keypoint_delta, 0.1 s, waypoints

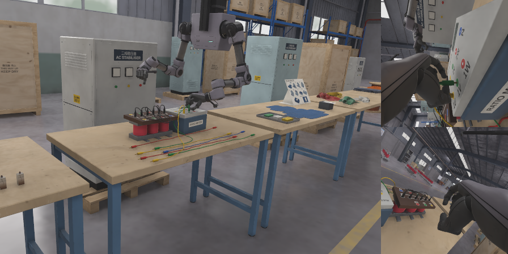R -310 268 2132, 4 80 -60, -3 -60 -80, 10, tips 16 29 109, 22 64 109, 5 44 74, -11 40 66, -27 37 59. L 8 395 1956, -67 64 -37, 65 26 -71, 9, tips 15 -29 108, 22 -64 110, 5 -44 73, -11 -40 66, -27 -37 59. Base. Camera 552, 2 26 97, 100 -7 0

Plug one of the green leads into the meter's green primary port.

R500499499499499498499505505t500501500i500499500m500500500r500500500l500500501 L500500499495498506504502496t500495500i499505500m500500500r500500501l500500500 B501500500
